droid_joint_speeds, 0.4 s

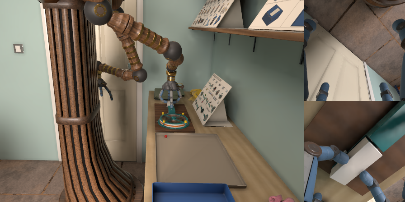R joints -21 66 -101 65 71 -75 -89, 477 307 41, 0 -8 -100, -100 -1 0, 38, tips 0 -29 163, 136 0 166, 1 29 161, -136 0 165. L joints 15 27 131 118 -20 -100 -63, -117 519 0, 0 0 -100, 0 -100 0, 195, tips 0 110 179, 110 0 179, 0 -110 179, -110 0 179. Torso joints 508. Base. Camera 337 -1375 611, 0 95 -31, 100 1 2

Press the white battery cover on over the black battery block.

[0.04, 0.03, 0.02, 0.09, 0.00, -0.05, 0.04, 0.88, 0.000, 0.000, 0.000, 0.000, 0.000, 0.000, 0.000, 0.001, 0.004, 0.000, 0.000, 0.000, 0.00, 0.00, 0.00, 0.00, 0.00, 0.00, 0.00, 0.00, 0.000, 0.000, 0.000, 0.000, 0.000, 0.000, 0.000, 0.000, 0.000, 0.000, 0.000, 0.000, 0.000, 0.000, 0.000, 0.000]
